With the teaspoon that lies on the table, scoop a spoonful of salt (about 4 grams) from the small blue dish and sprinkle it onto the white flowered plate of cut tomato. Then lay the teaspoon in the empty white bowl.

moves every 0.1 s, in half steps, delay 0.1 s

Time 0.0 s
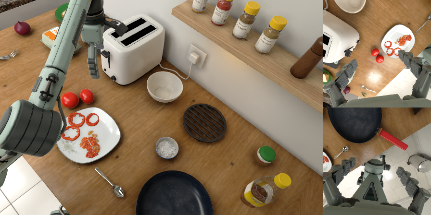C555 R502643249500600500504500400116e462598175 L468635380500600500504500400116e455596298

hold
R500494500 L500494500
R500480500e500482500 L500480500e500482500
R500464500e500464500 L500464500e500464500
R500454500e500456500 L500454500e500456500
R500456500e500458500 L500456500e500458500
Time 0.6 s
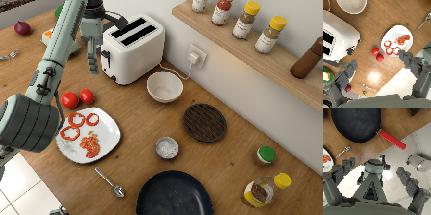C555 R502636249500600500504500400116e462591175 L468628380500600500504500400116e455589299

R500464500e500458500 L500464500e501458497
R500478500e501470497 L500478500e501470497
hold
R500500500
hold
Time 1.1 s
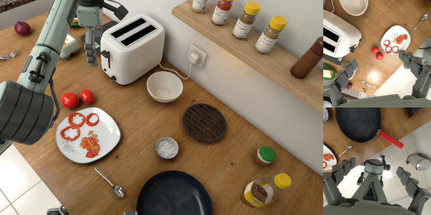C555 R502631249500600500504500400116e462585175 L468623380500600500504500400116e455583298

hold
R500498500
hold
Le484486499
Le471476500
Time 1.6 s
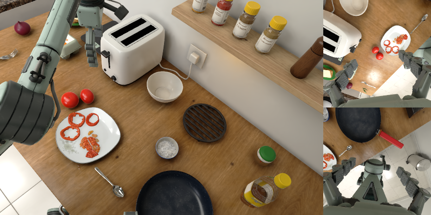C555 R502630249500600500504500400116e462585175 L468623380500600500504500400116e454582298

L499500498500500500460e472478497
L501504493501502497460
L502510486501504493460
L504520474499508489500
L506530464499512483500e496496458
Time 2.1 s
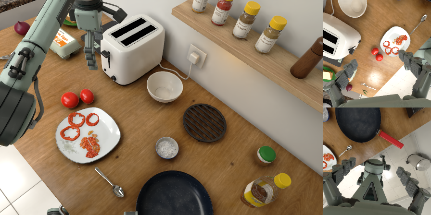C555 R502630249500600500504500400116e462585175 L468626376505600500501500400112e449578294

L508538455499514478460e489494448
L510544445500518476460e477488445
L509548439498520472460
L508550437496520471460
L510552436494520472460
